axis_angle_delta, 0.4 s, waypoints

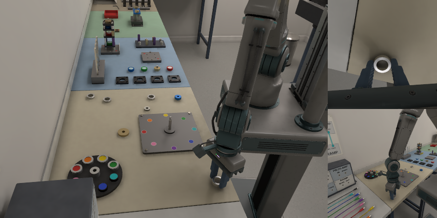R 241 348 871, 0 0 -100, 52 -85 0, 31. Base. Camera 415 879 1490, 0 -81 -58, -100 -3 5

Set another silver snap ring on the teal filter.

position: 14.2 0.5 2.9; rotation: -0.01 0.01 1.00 8.7; gripper: 0.0
